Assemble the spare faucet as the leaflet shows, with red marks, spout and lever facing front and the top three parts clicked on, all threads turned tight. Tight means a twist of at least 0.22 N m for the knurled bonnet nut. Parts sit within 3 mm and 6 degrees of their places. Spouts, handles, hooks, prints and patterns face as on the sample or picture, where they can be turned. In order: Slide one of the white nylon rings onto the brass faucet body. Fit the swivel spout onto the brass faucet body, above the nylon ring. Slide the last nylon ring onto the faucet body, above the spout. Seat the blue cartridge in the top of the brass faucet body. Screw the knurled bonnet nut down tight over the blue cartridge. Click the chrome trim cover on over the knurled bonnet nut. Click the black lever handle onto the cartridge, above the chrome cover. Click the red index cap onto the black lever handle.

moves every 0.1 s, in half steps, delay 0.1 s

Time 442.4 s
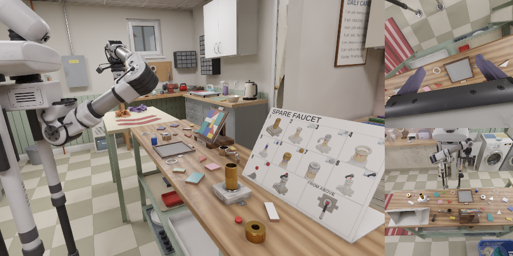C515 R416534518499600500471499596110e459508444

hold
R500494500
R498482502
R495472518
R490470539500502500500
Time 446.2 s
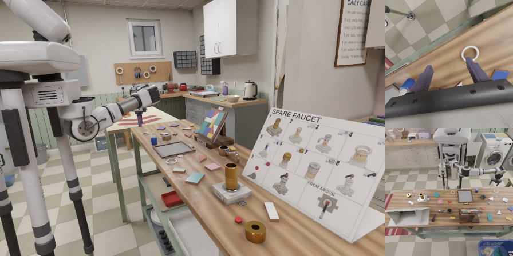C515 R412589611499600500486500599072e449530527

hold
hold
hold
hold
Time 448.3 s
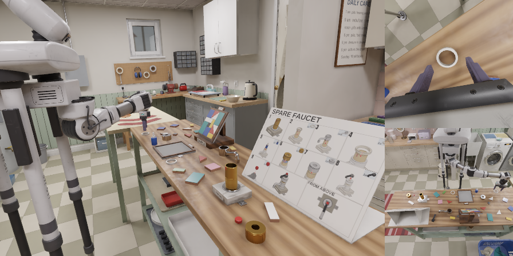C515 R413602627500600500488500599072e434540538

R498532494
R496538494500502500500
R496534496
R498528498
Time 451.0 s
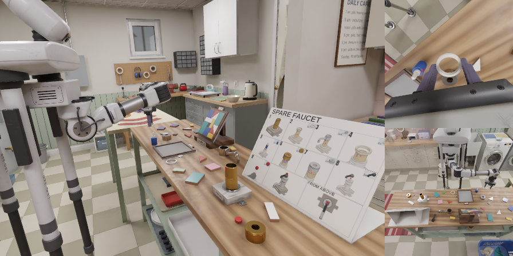C515 R433585590500600501498499600052e467526502

R556474394498508500500
R558478394498508502500
R558480394498508502500
R558480394500508500500
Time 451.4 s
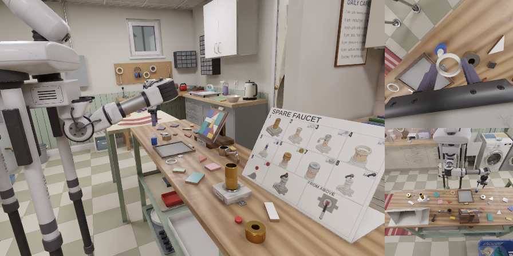C515 R445580570500600500503500600052e475522480

R556482394500508500500
R556482394498508500500
R558484394498508500500e499492384
R558486394498508500500e491492386
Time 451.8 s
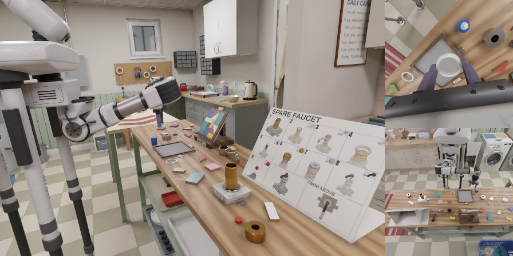C515 R455577551500600500508500600052e477521462

R556486394498508500500
R556486396498508500500
R558488396500508500500
R558490394500508500500
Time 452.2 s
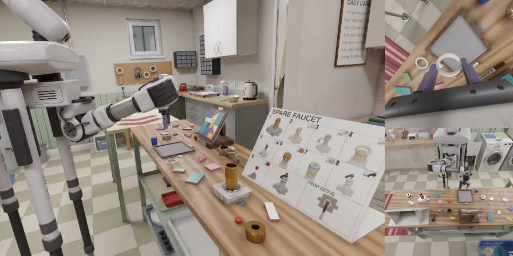C515 R467574531500600500514500599052e475520440

R558490394498508500500
R556490394498508500500
R556490396498508500500
R556492394500508500500
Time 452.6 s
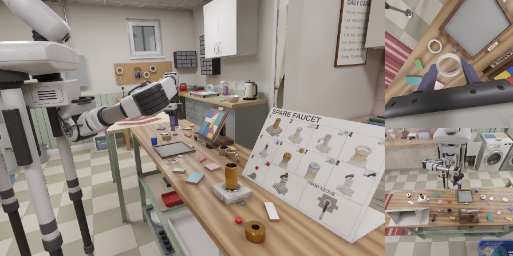C515 R480572507500600500520500598052e466524415

R558492394500508500500
R558492394500508500500
R558494396498508500500
R558494396498508500500
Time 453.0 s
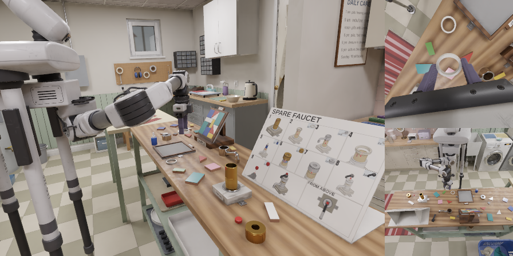C515 R492570486499600500525500597052e457527401

R558496394498508500500e455500455
R558498394500508500500e450476461
R558498394500508498500e454478467
R558498396500508498500e464494472
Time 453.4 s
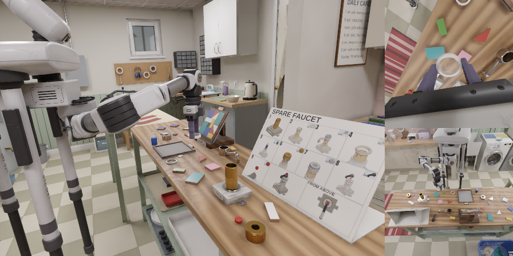C515 R504570465499600500530500595052e448525393

R558502396498508500500e477506479
R558504394498508500500
R558506394498508500500
R554508401500506498500
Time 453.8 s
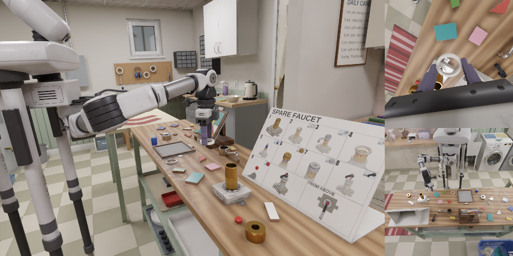C515 R514570447499600499535501594052e445526390

R551512411500506498500
R538518430500506498500
R525520454
R513516477
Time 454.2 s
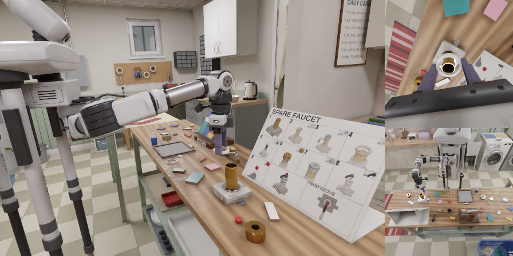C515 R524572429499600500539500592052e444529388

R506508492498500500500
hold
hold
R504508500
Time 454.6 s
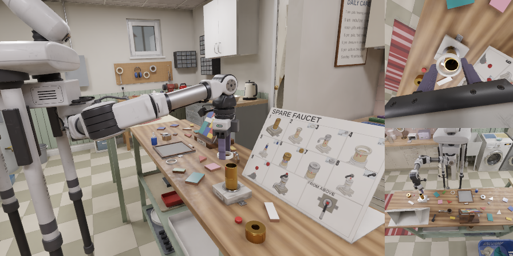C515 R526574425499600499540501592052e444530388

R512516497
R520524495502500500500
R524526495
R520528495
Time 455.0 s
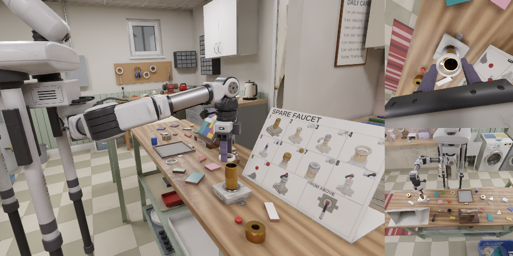C515 R529578425499600500540500592052e446533389

R512526497
R504522498
R500514500
R500508500
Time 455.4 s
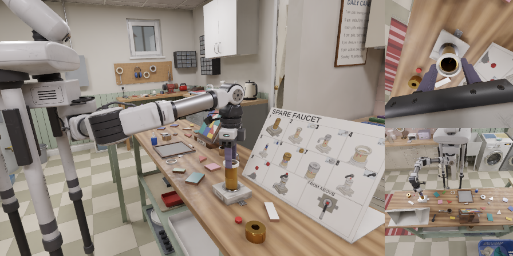C515 R531582424500600500540500592052e447535389

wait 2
R500504500
hold
R500502498
R502502498
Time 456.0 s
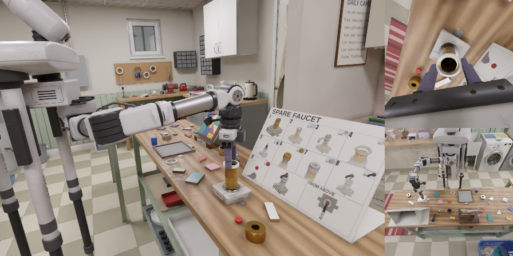C515 R531582424500600499540501592052e447535389

hold
hold
R500500502
R500500504
hold
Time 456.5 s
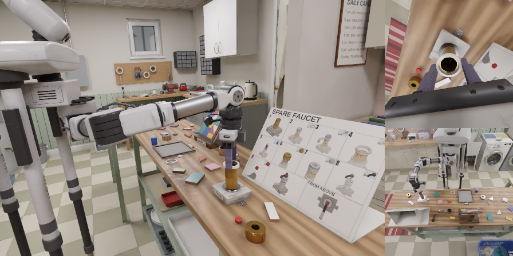C515 R531583424500600500540500592052e447535389

R498500502
hold
R498500500
R498500498
hold
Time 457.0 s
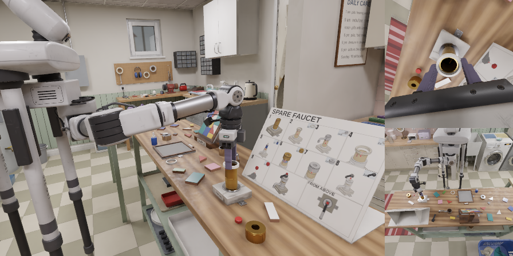C515 R531583424500600500540500592052e447535389

R500500498
R502500498
R502502500
R500504502
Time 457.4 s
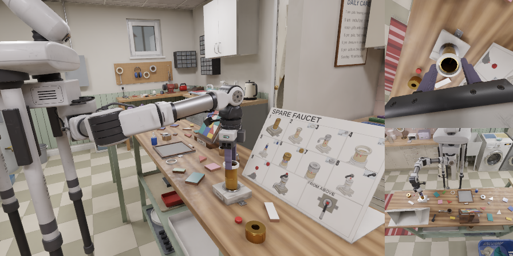C515 R531583424500600500540500592052e447535389

hold
hold
hold
R500510500
R500520500
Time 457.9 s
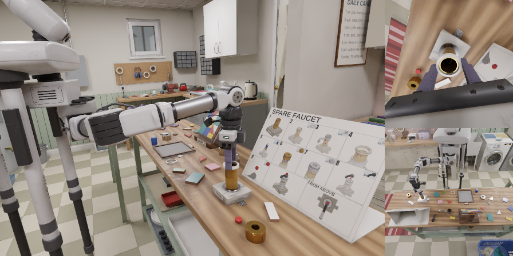C515 R531583424500600500540500592052e447535389

R500534500
R500542500
R500546500
R500546500
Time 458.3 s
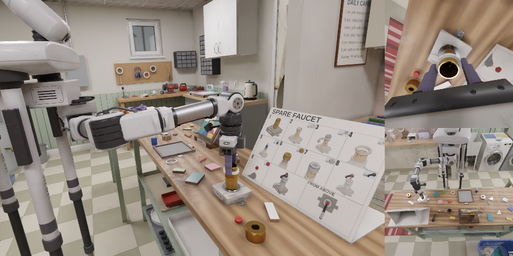C515 R531589424500600500540501592052e447538388

R500544500
R500538500
R500528500
R500520500
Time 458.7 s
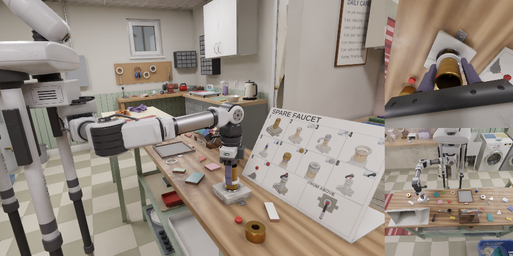C515 R531598424499600500540501592052e447542388

R500514500
R500512500500500500520
R500508500
hold
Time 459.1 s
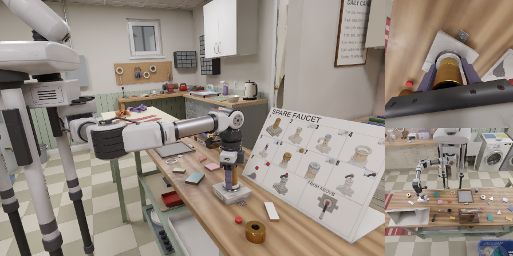C515 R531601424499600500540501592052e447544388

hold
hold
hold
hold
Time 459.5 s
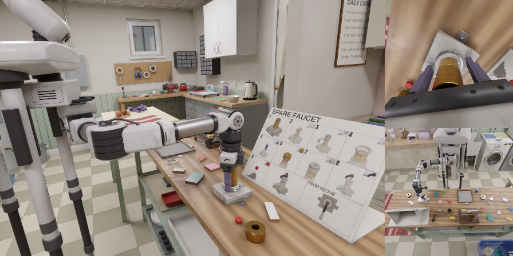C515 R531602424500600500540501592072e447544388

hold
R500488500
R500474500
R500450500
R500432500
R500414502
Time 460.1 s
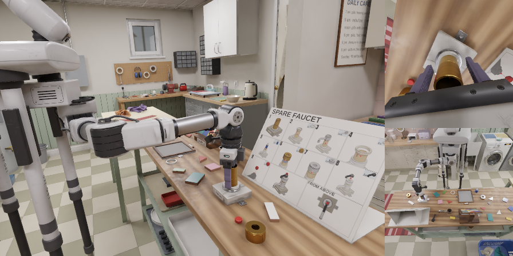C515 R531595424500600500540500592072e447540388

R500404506500500500503
R501400522500504500500
R502400540500506500500
R504414566500510500500
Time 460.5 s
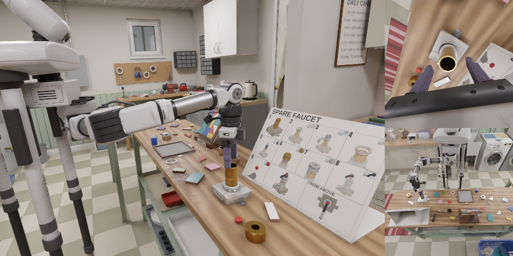C515 R531578426500600500540500591072e448532390

R505434586500512500500
R506460602500516500500
R507478608500516500500
R505494612500516500500
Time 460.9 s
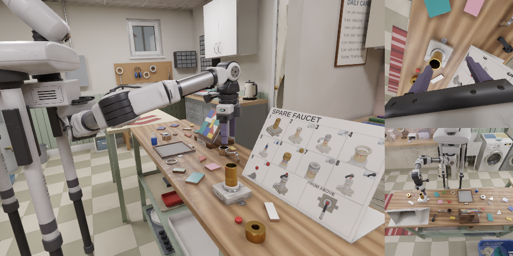C515 R532564442500600500548500588075e453524398

R505506614500516500500
R507518614500518500500
R507524612500518500500
R507530610502516500500
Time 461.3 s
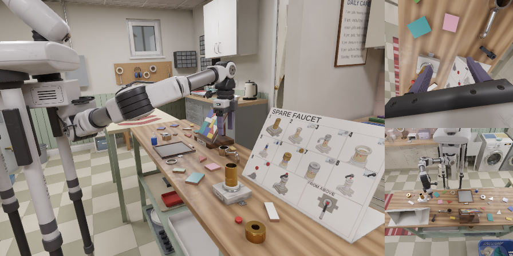C515 R532565464500600499558500582075e462523409

R507534608502516500500
R506540606502516500500
R506544606500516500500
R506550602500516500500
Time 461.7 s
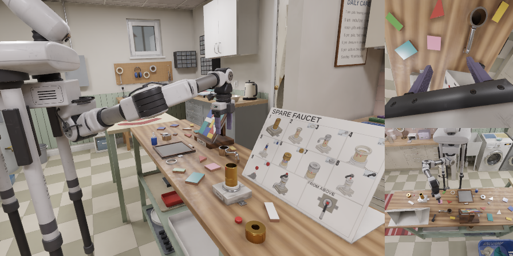C515 R533573489500600500568500573075e472526425

R506552602500514500500
R506558598500514500500
R506562592500514498500
R505564578502512498500
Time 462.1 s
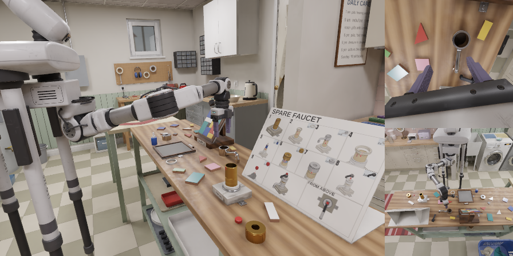C515 R534583509499600499575501566075e478531439

R504562560502508498500
R502548538502506500500
R501534520
R500516506
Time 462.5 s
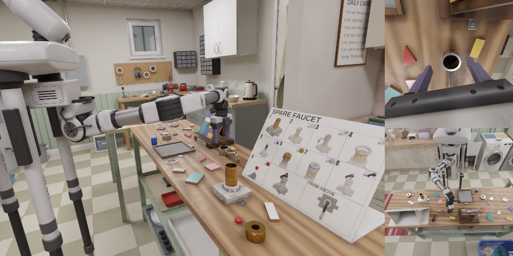C515 R534595520500600500579500561075e480536446

hold
hold
hold
R504508494
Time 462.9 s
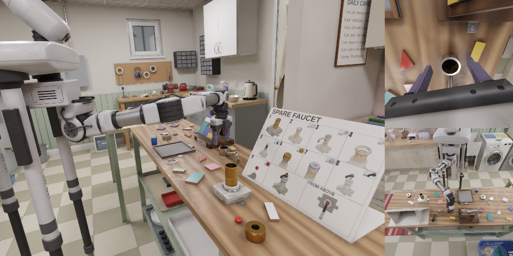C515 R534596520500600500579500561075e480537446

R509516487498498500500
R513526481498496500500
R513528481
R507534488500498498500
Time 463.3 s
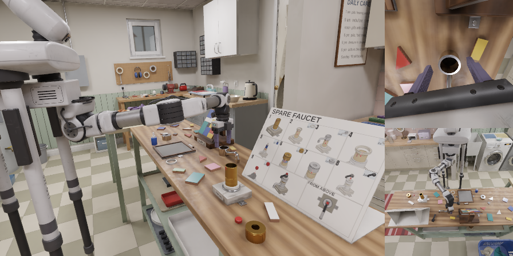C515 R536600518500600500578500563075e480538446

R504534494
R500532500
R500524500
R498514500
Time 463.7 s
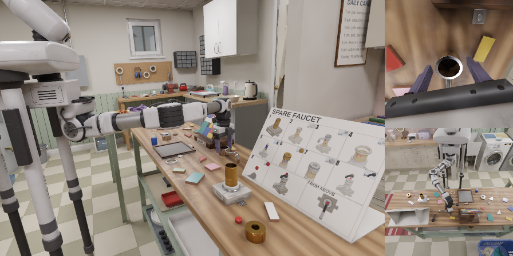C515 R537606516501600500577500563075e481542444

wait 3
R500500502500500500460
R500500500500500500460
R500500500500500500460
hold
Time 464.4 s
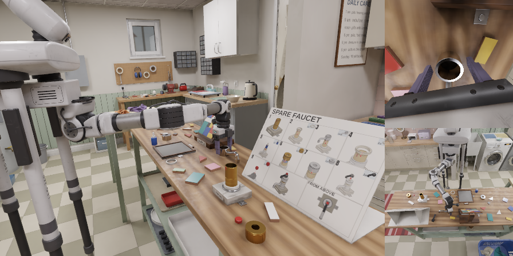C515 R537607516501600499577500563069e481542444

R500500500500500500460
R500500500500500500490
R500494500500500502490
R500482500500500502490
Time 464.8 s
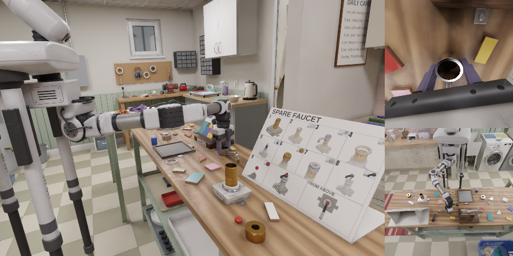C515 R537607516501600500578500563052e481542444

R499460490500504500500
R498438472500512498500
R497422444500526498500
R493418416500540500500
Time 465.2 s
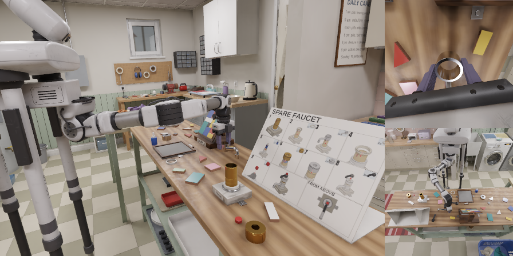C515 R537596511501600500583499556052e479536440

R492424394498552502500
R491432382498558502500
R489442376500560500500
R488448372500562500500
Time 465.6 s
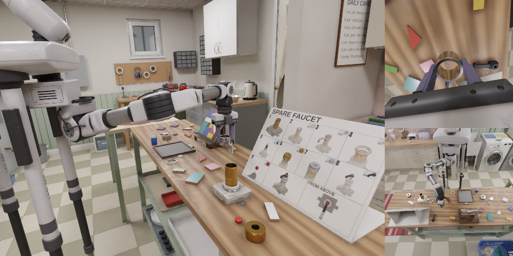C515 R535583489501600500598500521052e472528423

R490454368500562500500
R490460368498564502500
R488466368498564500500
R488470368500564500500
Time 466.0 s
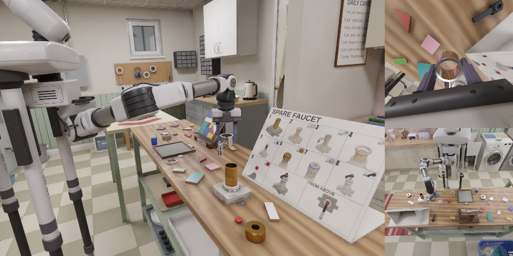C515 R534574463500600500597500477052e461522407

R490476364500564500500
R490482364500566500500
R490492374498562500500
R491502390498554500500
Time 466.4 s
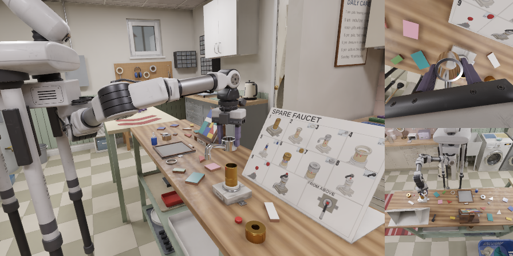C515 R532570436501600500578499437052e449519396

R493514420498540502500
R495520452500524500500
R499518478500510500500
hold
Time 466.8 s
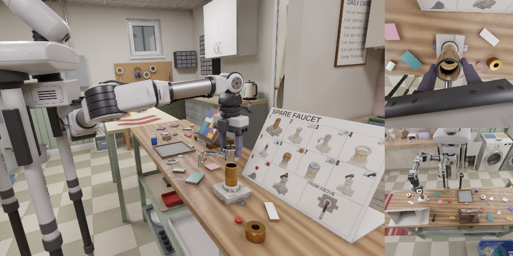C515 R531574424501600500564499423052e445521392

hold
hold
R500510500498500502500
R500518500
R500524500
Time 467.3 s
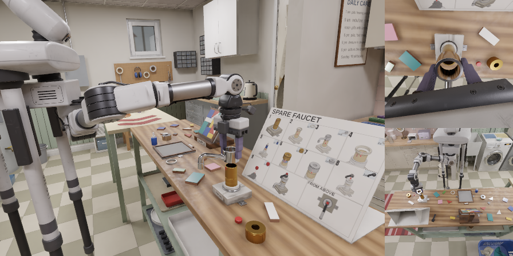C515 R531575424500600499564499423052e445521392

R500522500500502500500
R500520500
R500514500
hold
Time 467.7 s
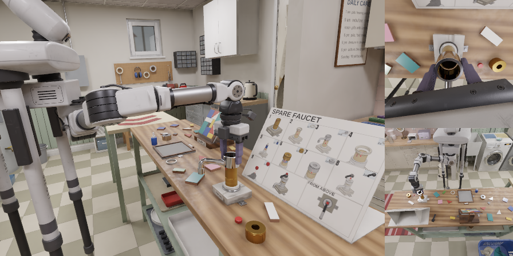C515 R531580424500600499563499422052e446523392

hold
R500500500
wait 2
R500508500
R500518500
